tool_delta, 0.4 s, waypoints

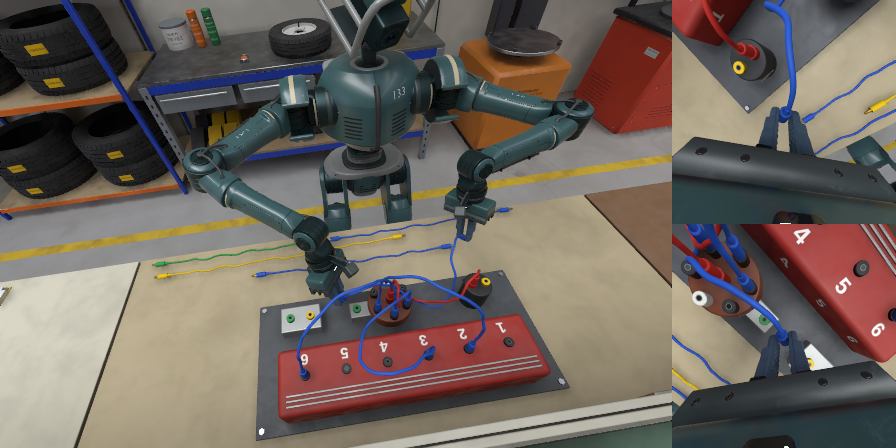R -45 695 345, 22 94 -24, -41 -14 -90, 14. L 298 666 503, 7 98 -20, -68 19 71, 14. Base. Camera 832, -6 76 64, 100 8 0

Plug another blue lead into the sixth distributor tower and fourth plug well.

R573560492499529516486 L634559483500541472486
